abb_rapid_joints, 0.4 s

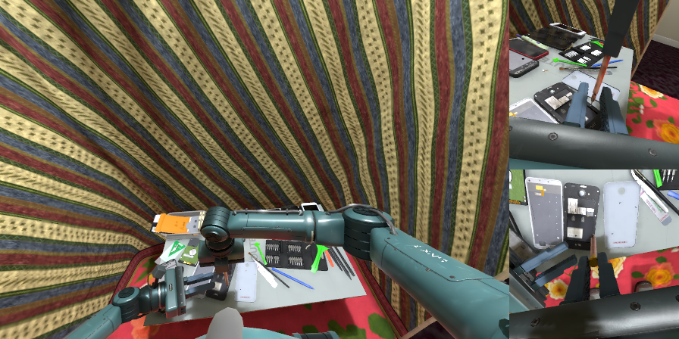R joints 59 7 -88 84 60 -85 77, 396 41 386, 0 1 -100, 1 -100 -1, 12. L joints 10 35 -44 75 136 -47 63, 395 90 334, 25 -95 -21, -97 -26 0, 17. Torso joints 13. Base. Camera 115 -10 955, 79 -9 -61, -12 -99 0
T_ROB_R: MoveAbsJ [58.9,7.2,-87.8,84.2,59.7,-84.7,77.3], vmax, fine, tool0;
T_ROB_R: g_MoveTo 11.7;
T_ROB_L: MoveAbsJ [9.8,35.0,-44.3,75.3,135.9,-47.2,63.4], vmax, fine, tool0;
T_ROB_L: g_MoveTo 17.1;
Set_torso [13.2];
Set_base [0.0,0.0,0.0];

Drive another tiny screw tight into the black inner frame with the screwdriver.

T_ROB_R: MoveAbsJ [59.5,7.1,-87.3,84.7,60.5,-86.1,77.6], vmax, fine, tool0;
T_ROB_R: g_MoveTo 0.0;
T_ROB_L: MoveAbsJ [9.8,35.0,-44.3,75.4,135.8,-47.1,63.4], vmax, fine, tool0;
Set_base [-0.1,0.0,0.0];
